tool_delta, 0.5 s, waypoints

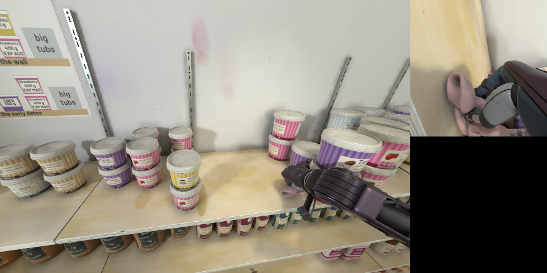R 300 348 355, 47 81 36, -42 -16 90, 11, tips 12 23 105, 18 45 106, 7 47 107, -11 39 103, -23 40 92. Base. Head 7 25. Camera 1688, 0 42 91, 100 0 0

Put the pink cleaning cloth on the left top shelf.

R510459493502501499489t505538482i496475487m497486493r501495497l500500500 B500500500
